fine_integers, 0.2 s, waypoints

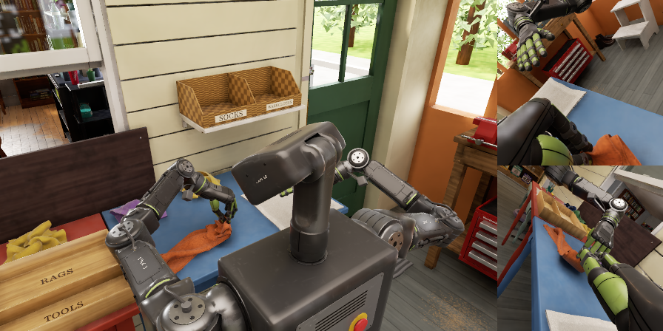R 369 -322 902, 14 32 -94, 42 84 35, 30, tips 55 104 74, 27 143 96, 4 154 102, -18 145 98, -40 123 86. L 487 -93 871, -6 -13 -99, 44 89 -14, 0, tips 14 -38 125, 21 -50 126, 4 -50 126, -13 -47 122, -28 -49 109. Base. Camera -309 326 1536, 75 -48 -46, -54 -84 -2
36856,-32191,90188,6991,29441,5366,2984,5544,10359,7400,2662,14334,9644,440,15351,10209,-1787,14475,9771,-4001,12276,8557,48710,-9309,87133,-7106,-30238,2113,0,1367,-3790,12477,2100,-5041,12564,439,-4955,12578,-1276,-4694,12176,-2808,-4925,10875,0,0,0

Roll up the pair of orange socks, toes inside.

36861,-32193,90178,6992,29441,5365,2939,5547,10354,7402,2669,14337,9639,400,15329,10143,-1798,14488,9754,-3996,12279,8552,49280,-8297,87846,-6904,-29970,3497,0,1883,-7084,10849,1907,-3062,11672,492,-4019,12088,-1274,-4716,12173,-2791,-4912,10869,-2,-14,-1
